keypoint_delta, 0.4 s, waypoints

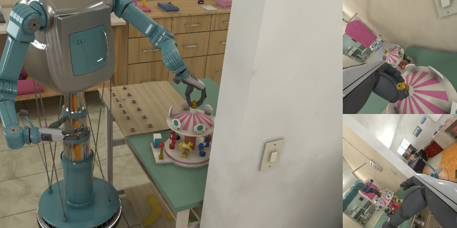R -308 842 1348, 66 -6 75, 76 2 -66, 96, tips 15 -12 123, 21 106 124, 4 106 125. L 157 828 1549, 0 100 1, -98 0 -21, 19, tips 16 -29 124, 20 -63 125, 4 -63 125. Base. Camera 1084, 4 50 87, 100 -7 0

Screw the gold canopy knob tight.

R500500500t499500500i501501500m500500500 L499500500518500523482501478t502477493i499513495m501507497 B500500500
